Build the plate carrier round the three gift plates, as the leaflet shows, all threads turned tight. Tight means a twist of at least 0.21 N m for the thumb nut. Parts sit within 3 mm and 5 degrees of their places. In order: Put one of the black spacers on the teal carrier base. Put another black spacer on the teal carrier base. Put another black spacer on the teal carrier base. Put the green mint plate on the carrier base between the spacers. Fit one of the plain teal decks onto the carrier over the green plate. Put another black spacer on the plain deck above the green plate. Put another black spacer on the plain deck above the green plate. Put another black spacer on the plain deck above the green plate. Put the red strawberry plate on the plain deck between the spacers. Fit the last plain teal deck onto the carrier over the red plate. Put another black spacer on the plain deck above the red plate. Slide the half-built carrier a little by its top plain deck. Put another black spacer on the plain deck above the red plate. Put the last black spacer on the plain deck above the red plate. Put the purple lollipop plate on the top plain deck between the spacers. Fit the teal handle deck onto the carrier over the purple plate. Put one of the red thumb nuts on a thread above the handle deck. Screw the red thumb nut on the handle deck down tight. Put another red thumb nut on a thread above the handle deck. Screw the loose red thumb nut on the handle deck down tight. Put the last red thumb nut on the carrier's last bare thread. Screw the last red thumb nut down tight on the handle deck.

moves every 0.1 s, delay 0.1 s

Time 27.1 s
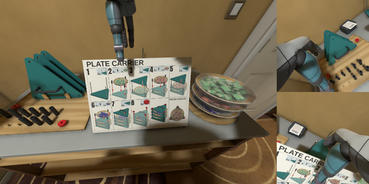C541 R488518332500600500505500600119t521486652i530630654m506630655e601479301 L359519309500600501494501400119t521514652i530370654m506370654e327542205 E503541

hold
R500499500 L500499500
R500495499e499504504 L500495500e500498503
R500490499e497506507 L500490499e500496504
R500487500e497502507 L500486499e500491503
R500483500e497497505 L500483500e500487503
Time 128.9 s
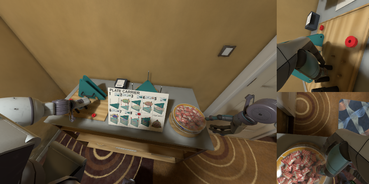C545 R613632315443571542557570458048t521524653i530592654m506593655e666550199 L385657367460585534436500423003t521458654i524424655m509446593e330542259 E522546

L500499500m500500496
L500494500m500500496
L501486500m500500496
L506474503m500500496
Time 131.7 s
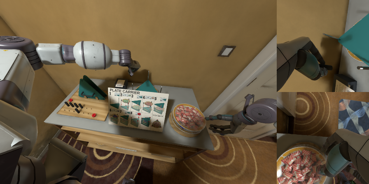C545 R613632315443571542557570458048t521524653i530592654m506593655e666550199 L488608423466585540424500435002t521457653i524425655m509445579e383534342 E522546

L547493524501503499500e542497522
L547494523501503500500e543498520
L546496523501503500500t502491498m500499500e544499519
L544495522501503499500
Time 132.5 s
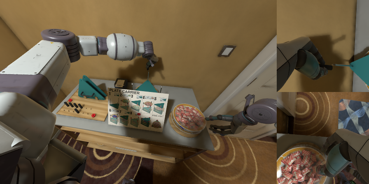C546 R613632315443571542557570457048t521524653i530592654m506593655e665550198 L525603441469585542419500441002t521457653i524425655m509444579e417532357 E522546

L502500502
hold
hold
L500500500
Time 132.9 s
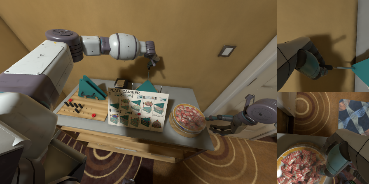C545 R613631315443571542557570458048t521524653i530592654m506593655e666550199 L527603443469585543419500441002t521457653i524425655m509444579e420532358 E522546

hold
hold
L499502499502500498500
L498504498504500496500
L497507498504500496500
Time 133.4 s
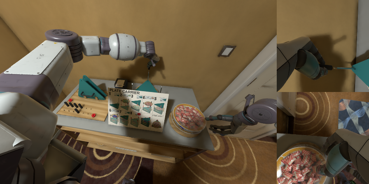C545 R613632315443571542557570458048t521524653i530592654m506593655e665550199 L527603443470585544419502441002t521457653i524425655m509444579e419533358 E522546

L498507498504500496500
L499507499e496503498
L500509499
L501512500
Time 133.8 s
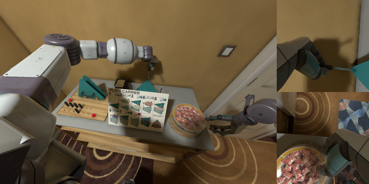C545 R613632315443571542557570458048t521524653i530592654m506593655e666550199 L526606442474584548419509441002t521457653i524425655m509444579e416536357 E522546

L501522499
L500531500
L500540500e505520501
L499548500e507523501
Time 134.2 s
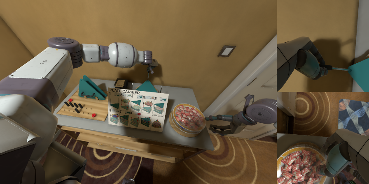C545 R613632315443571542557570458048t521524653i530592654m506593655e665550199 L526615442474584548419509441002t521457653i524425655m509444579e417541357 E522546

L500546500e507523500
L500536500
L500525499
L500517499
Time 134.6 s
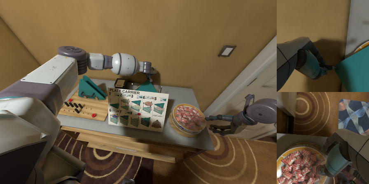C546 R613632315443571542557570458048t521524653i530592654m506593655e665550199 L526633442474584548419509441002t521457653i524425655m509444579e420550357 E522546

L500512499
L500507499500501500500
L500503500
hold
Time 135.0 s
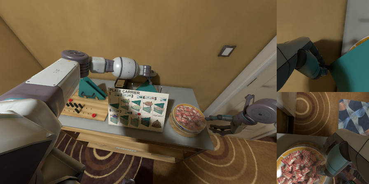C545 R613632315443571542557570458048t521524653i530592654m506593655e666550199 L526639442475584548419509442002t521457653i524424655m509444579e421553357 E522546

hold
Lt501504500i500497500
Lt502503500
Lt502502499
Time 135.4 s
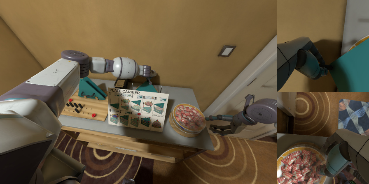C545 R613632315443571542557570458048t521524653i530592654m506593655e666550199 L526639442475584548419509442003t521457653i524424655m509444579e421554357 E522546

Lt501504500i500497500
Lt499505500i501497500
Lt498507500
Lt498506500i501497500
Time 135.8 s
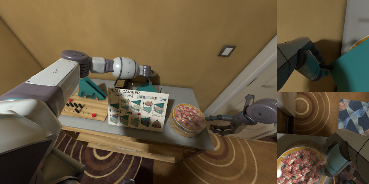C545 R613632315443571542557570458048t521524653i530592654m506593655e666550199 L526639442475584548419509442010t523462653i524420655m509444579e421554357 E522546

Li502497500
hold
hold
Li502500499
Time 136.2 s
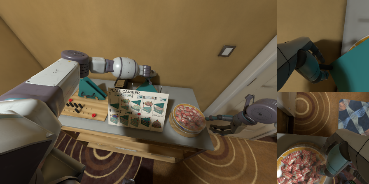C545 R613632315443571542557570458048t521524653i530592654m506593655e666550199 L526639442475584548419509442017t521468653i526416655m509444579e421554357 E522546

hold
L500499500i502500500
L500493500
L500485500i502500500
L500472500i501500500e496482501
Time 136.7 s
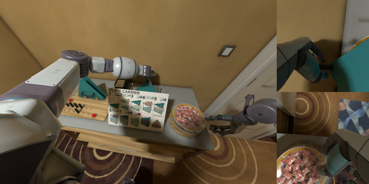C545 R613632315443571542557570458048t521524653i530592654m506593655e666550199 L526638442475584548419509442017t521468653i529416654m509444579e420553357 E522546

L500461500e494476501
L500451500e493473501
L499450498e492473500
L490452495499499500500e484474497
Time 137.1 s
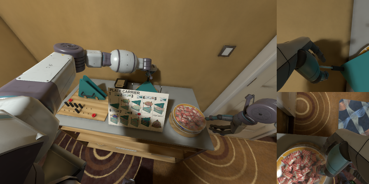C545 R613632315443571542557570458048t521524653i530592654m506593655e666550199 L526622442475584549419509442017t521468653i530416654m509444579e418544357 E522546

L480460490e476478493
L467481483499499501500e466489488
L457497477499498501500e459497484
L452507475e455502481
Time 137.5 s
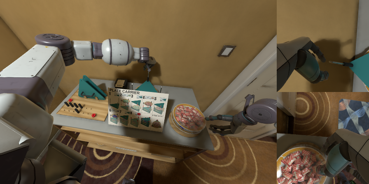C545 R613632315443571542557571458048t521524653i530592654m506593655e665550199 L518606438474584548419509442017t521468653i530416654m509444579e407535354 E522546

L453509475499498500500e455503479
L453509475499498500500e458502478
L453508475499498501500
L453507475499498501500
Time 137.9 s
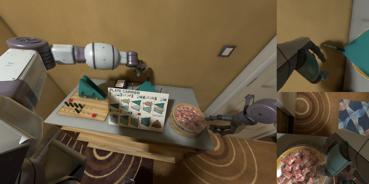C545 R613632315443571542557570458048t521524653i530592654m506593655e666550199 L498609426473584547421508439017t521468653i530416654m509444579e388536345 E522546

L453507474499498501500
L453509474499498501500
L453509475499498500500e463501467
L454508476499498500500e464499465
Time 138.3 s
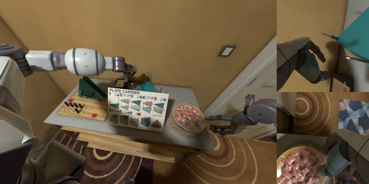C545 R613632315443571542557571458048t521524653i530592654m506593655e666550199 L477612415471584546422507437017t521468653i530416654m509444579e369538332 E522546

L454507475499498501500
L454508474498498501500
L454509475499498501500
L454509476499498501500
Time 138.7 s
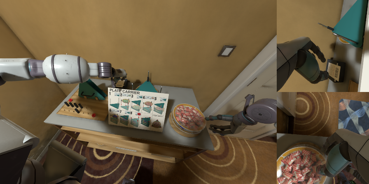C545 R613632315443571542557570458048t521524653i530592654m506593655e666550199 L457616404470585544424506435017t521468653i530416654m509444579e354539315 E522546

L454511475499498500500
L454511475499497500500
L454512476
L455513476499498501500
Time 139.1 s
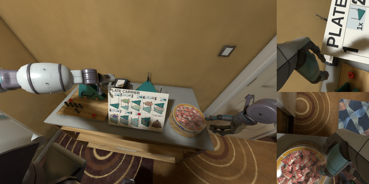C545 R613632315443571542557571458048t521524653i530592654m506593655e666550199 L437620393468585543426506433017t521468653i530416654m509444579e341539296 E522546

L455514476499497501500e482500455
L456516476
L456516476499498500500
L456518475498497501500
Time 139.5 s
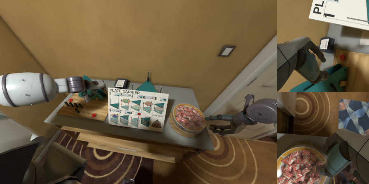C545 R613632315443571542557571458048t521524653i530592654m506593655e666550199 L417626383466585541428505431017t521468653i530416654m509444579e333539276 E522546

L457517476499497501500
L457519476499497501500e493498459
L456520476499497501500e495499461
L457520477499497500500e497497464
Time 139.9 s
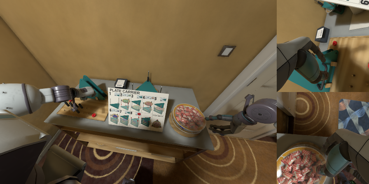C545 R613632315443571542557570458048t521524653i530592654m506593655e666550199 L398634372463585538431503428017t521468653i530416654m509444579e329537257 E522546

L458520477499497500500e498497467
L460521478499497501500e499498471
L465516481499498501500e500499474
L475513486499498501500e500499483
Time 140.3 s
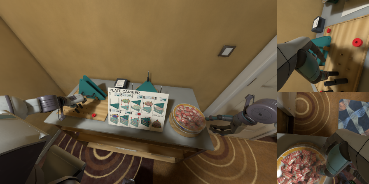C545 R613631315443571542557571458048t521524653i530592654m506593655e666550199 L380643362461585536434502425017t521468653i530416654m509444579e328536242 E522546

L485507492e500499490
L493503497e500499496
L497502498e500500499
hold
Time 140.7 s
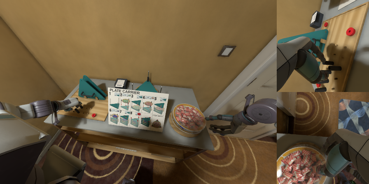C545 R613632315443571542557570458048t521524653i530592654m506593655e666550199 L372647357460585535435501424017t521468653i530416654m509444579e328536237 E522546

hold
hold
hold
L500505500t500499500i494498500m500502514
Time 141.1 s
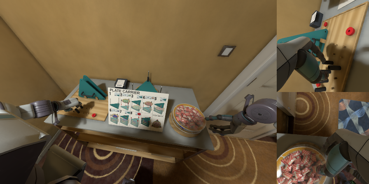C545 R613632315443571542557570458048t521524653i530592654m506593655e666550199 L372647357460585534436501424017t521468653i530416654m509444579e328536237 E522546

L500511499t500498500i493501500
L500517500t501497500i495500500m500500510
L501521500t500499500i498499500m500499503
L501519500i500501500
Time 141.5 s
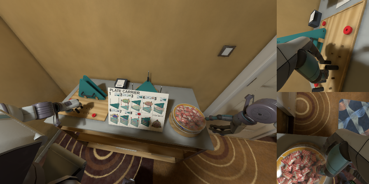C545 R613632315443571542557570458048t521524653i530592654m506593655e666550199 L372651357460585534436500424015t521466653i523416654m509446592e328539238 E522546

L500513500t500498500i500503500
L500506499t500501500i499500500
L500502499t500501500i499500500
Li500501500
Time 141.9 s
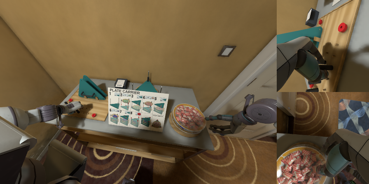C545 R613632315443571542557570458048t521524653i530592654m506593655e666550199 L372657357460585534436501424013t522465653i523417655m509446593e329544239 E522546

Li500501500
Lt500499500
L500500500499499500500t500496500i500503500
Li500504500
L500500500500500500500t500496500
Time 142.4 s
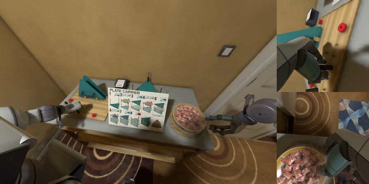C545 R613632315443571542557570458048t521524653i530592654m506593655e666550199 L372657357460585534436500423013t521465653i523418655m509445593e329543240 E522546

Lt500497500i501504500
L500500500t500497500i501504500
Lt500497500i501504500
Lt500497500i500504500
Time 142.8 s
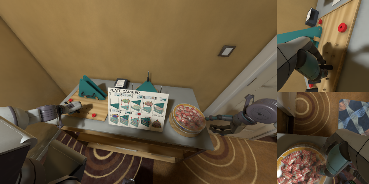C545 R613632315443571542557570458048t521524653i530592654m506593655e666550199 L372657357460585534436500423006t522461653i524423655m509445593e329543240 E522546

Lt500501500i499500500
Lt500498499i500503499m500500499
Lt500494498i501506498m500500496
Lt501491498i502508498
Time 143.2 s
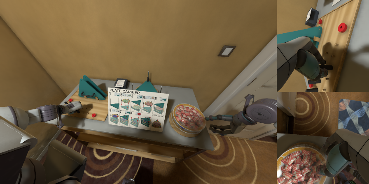C545 R613632315443571542557570458048t521524653i530592654m506593655e666550199 L372657357460585534436500423005t522460653i524425655m509445593e329543240 E522546

L500499500i501507498m500500496
L500494500t501492498i501507498m500500496
L501487500t501492498i501508498m500500496
L504475501500498500500m500500496
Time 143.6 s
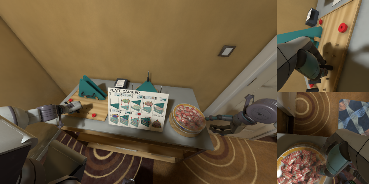C545 R613632315443571542557570458048t521524653i530592654m506593655e666550199 L372656357460585534436500423002t521458653i524426655m509445587e329543239 E522546

L509465504500496500500m500500496e500485496
L521462509500492500500e500494505
L532465514500488500500m500500496e500504519
L537466518500485500500e500508531
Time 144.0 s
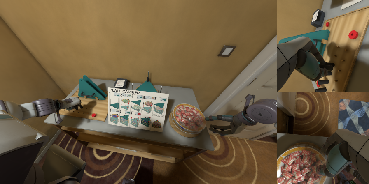C545 R613632315443571542557570457048t521524653i530592654m506593655e666550199 L376643358458585531441501419002t521459653i524426655m509445582e328537239 E522546

L538468517499484501500e502510541
L539467518500484501500m500499498
L539467518500484501500
L539467518500484501500
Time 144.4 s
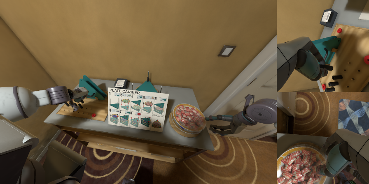C545 R613632315443571542557570457048t521524653i530592654m506593655e666550199 L392628365453586520461500408003t521459653i524426655m509445579e329541255 E522546

L540468517500484501500
L541470518500485501500
L542471519500485501500
L543474518500486501500
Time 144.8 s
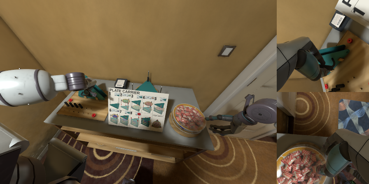C545 R613632315443571542557570458048t521524653i530592654m506593655e666550199 L409615372449586509483501401003t521459653i524426655m509444578e335540282 E522546

L545476518500487501500
L546479518500488501500e541485566
L548482518500489501500e546483563
L548485518500491501500e548485557
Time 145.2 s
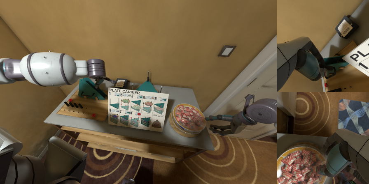C545 R613632315443571542557570457048t521524653i530592654m506593655e666550199 L427604379449586499503500400003t521459653i524426655m509444578e350535311 E522546

L549490517500492501500e550488552
L549493516500493501500
L550494516500494500500
L550499515500496500500
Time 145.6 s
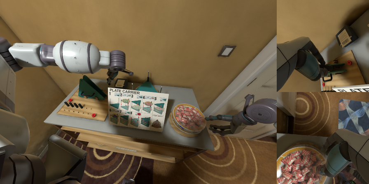C545 R613632315443571542557570458048t521524653i530592654m506593655e666550199 L448599386449585492516501401003t521459653i524426655m509444578e371530333 E522546

L549502515500497501500e550497533
L549505514e552490529
L549507513501499500500e554479525
L546506512e551477520
